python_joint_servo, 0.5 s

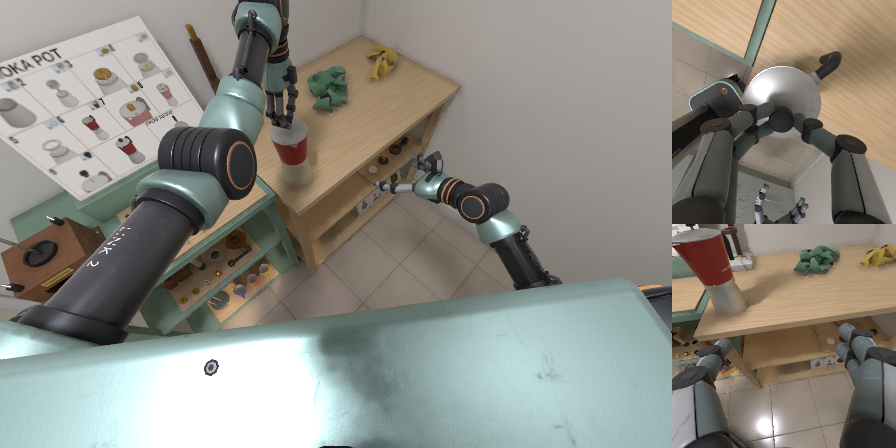R joints -13 33 123 48 -43 74, 523 -231 916, 78 44 -45, 49 -87 -1, 118, tips 0 -68 145, 12 67 146, -12 67 146. L joints 72 -19 36 -7 -110 166, 661 50 1006, -2 2 -100, 87 -49 -3, 17, tips 0 17 144, 12 -18 146, -12 -17 146. Torso joints 687. Base. Camera 118 -10 1429, 46 -6 -88, -13 -99 0
right.servo_j([-0.232, 0.578, 2.149, 0.844, -0.750, 1.290])
right.gripper.move(0.118)
right.move_thumb(0.000, -0.068, 0.145)
right.move_index(0.012, 0.067, 0.146)
right.move_middle(-0.012, 0.067, 0.146)
left.servo_j([1.254, -0.327, 0.625, -0.116, -1.917, 2.905])
left.gripper.move(0.017)
left.move_thumb(0.000, 0.017, 0.144)
left.move_index(0.012, -0.018, 0.146)
left.move_middle(-0.012, -0.017, 0.146)
torso.move(0.687)
base.move(0.000, 0.000, 0.000)

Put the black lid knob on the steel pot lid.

right.servo_j([-0.230, 0.575, 2.147, 0.845, -0.753, 1.287])
right.move_thumb(0.000, -0.069, 0.145)
right.move_index(0.012, 0.067, 0.147)
left.servo_j([1.241, -0.327, 0.624, -0.118, -1.904, 2.904])
left.gripper.move(0.002)
left.move_thumb(0.000, -0.008, 0.132)
left.move_index(0.012, 0.003, 0.137)
left.move_middle(-0.012, 0.005, 0.137)
